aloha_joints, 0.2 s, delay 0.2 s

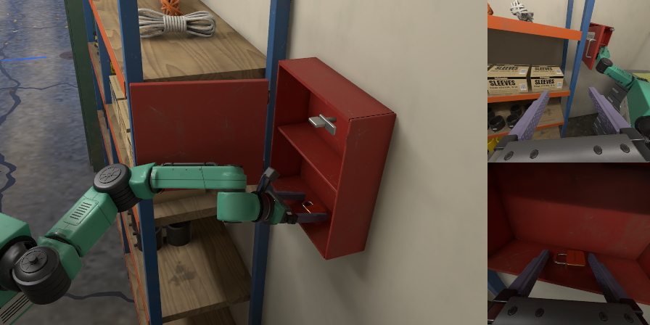R joints 103 -5 78 85 -46 -56 121, 518 -618 1322, 76 -57 -31, -60 -80 0, 80. L joints 11 70 45 91 -44 97 -25, 336 304 1435, 44 -87 -24, -84 -49 23, 80. Torso joints 882. Camera -383 -819 2009, 78 33 -53, 41 -91 4
[0.184, 1.222, 0.777, 1.592, -0.775, 1.694, -0.433, 1.00, 1.806, -0.086, 1.365, 1.492, -0.800, -0.977, 2.117, 1.00, 0.882]

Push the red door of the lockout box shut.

[0.184, 1.220, 0.780, 1.591, -0.776, 1.696, -0.432, 1.00, 1.847, -0.176, 1.327, 1.656, -0.840, -1.067, 2.078, 1.00, 0.882]
